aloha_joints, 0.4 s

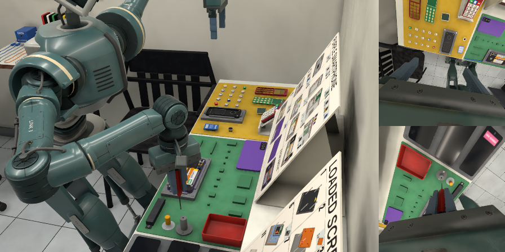R joints 75 63 -71 115 -94 97 -83, 408 -276 131, 0 1 -100, -73 -69 -1, 14. L joints -12 123 30 109 125 -92 32, 365 337 321, 0 0 -100, 0 -100 0, 110. Torso joints 362. Base. Camera 698 -992 759, -28 81 -51, 95 29 -7
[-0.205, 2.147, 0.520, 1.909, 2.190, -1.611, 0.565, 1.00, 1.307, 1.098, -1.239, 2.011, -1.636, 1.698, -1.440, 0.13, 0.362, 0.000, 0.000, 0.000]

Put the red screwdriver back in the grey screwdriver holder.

[-0.205, 2.147, 0.520, 1.910, 2.190, -1.611, 0.565, 1.00, 1.292, 1.107, -1.242, 1.971, -1.655, 1.684, -2.238, 0.00, 0.362, 0.000, 0.000, 0.000]
